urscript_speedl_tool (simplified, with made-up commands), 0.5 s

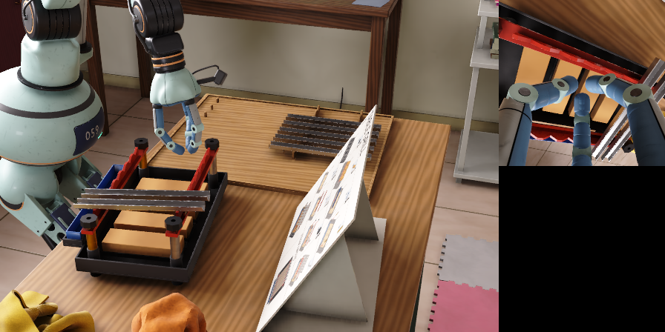R -123 629 1218, 17 97 -19, -28 -13 -95, 11, tips 0 -13 146, 12 6 146, -12 7 147. Base. Camera 1585, 0 48 87, 100 1 0

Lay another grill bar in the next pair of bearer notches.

speedl(in_tool([0.090, -0.226, 0.015, 0.01, -0.09, 0.02]), a=5)
rq_move(235)
set_thumb([0.000, 0.000, 0.000])
set_index([0.000, 0.000, 0.000])
set_middle([0.000, 0.000, 0.000])
set_base([0.000, 0.000, 0.000])
